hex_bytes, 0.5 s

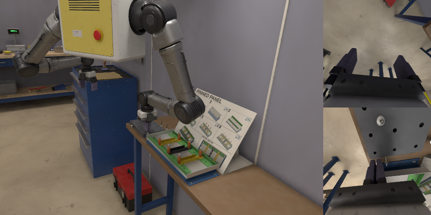R -62 563 1175, 0 100 0, 88 0 48, 3. L -445 415 1427, 0 100 0, 86 0 -52, 94. Base. Camera 625, 1 35 94, 100 -3 0

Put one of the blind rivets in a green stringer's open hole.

45089D52F800800800FFF800800800800800800000800800800
